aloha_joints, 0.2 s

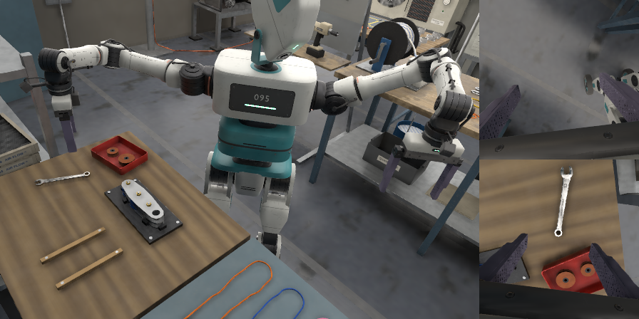R joints 76 104 -60 99 -84 106 60, 283 -580 162, 0 0 -100, -89 -46 0, 100. L joints -11 125 18 96 124 -90 15, 398 429 242, 0 0 -100, 0 -100 0, 128. Torso joints 367. Base. Camera 1155 -7 845, -79 -3 -61, -11 99 9
[-0.198, 2.181, 0.320, 1.673, 2.171, -1.578, 0.267, 1.00, 1.329, 1.814, -1.039, 1.734, -1.463, 1.850, 1.047, 0.78, 0.367, 0.000, 0.000, 0.000]

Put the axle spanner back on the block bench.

done
